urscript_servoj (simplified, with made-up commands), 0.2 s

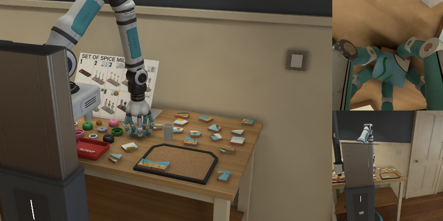R joints 31 34 137 -1 10 83, 346 -172 17, -1 0 -100, -38 -92 0, 49, tips 0 -29 146, 33 -10 146, 21 29 146, -20 27 146, -29 -10 145. Torso joints 783. Base. Camera -1044 -850 781, 85 34 -40, 37 -93 -1
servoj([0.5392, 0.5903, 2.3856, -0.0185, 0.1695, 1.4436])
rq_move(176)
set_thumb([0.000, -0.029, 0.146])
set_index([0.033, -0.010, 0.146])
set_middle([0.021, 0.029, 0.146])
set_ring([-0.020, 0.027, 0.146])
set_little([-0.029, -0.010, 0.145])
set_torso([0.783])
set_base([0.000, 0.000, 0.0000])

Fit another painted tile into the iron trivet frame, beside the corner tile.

servoj([0.5414, 0.5729, 2.3908, -0.0175, 0.1816, 1.4403])
rq_move(199)
set_thumb([0.000, -0.021, 0.143])
set_index([0.022, -0.007, 0.142])
set_middle([0.013, 0.019, 0.142])
set_ring([-0.013, 0.018, 0.142])
set_little([-0.021, -0.005, 0.142])
set_base([0.000, 0.000, 0.0003])
